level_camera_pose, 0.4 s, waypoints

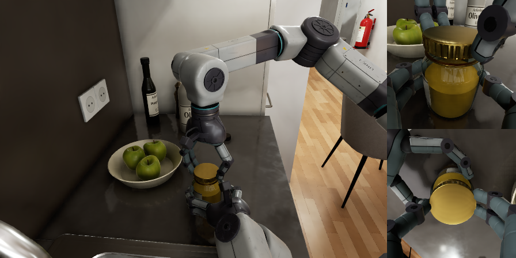R 15 386 495, 0 100 1, -84 0 54, 53, tips 0 -35 145, 12 35 146, -12 36 146. L 16 443 492, -35 20 91, 93 0 36, 65, tips 0 42 145, 12 -40 146, -12 -40 146. Camera 492, -2 48 88, 100 4 0
R504596374500600501416500554053t500500500i500500500m500500500 L504611373465520591593500536065t500500500i500500500m500500500

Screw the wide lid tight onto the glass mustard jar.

R503597374500600501478499598039t500533489i500475494m500474494 L504611373464520591593500536050t500466492i500529494m500528494
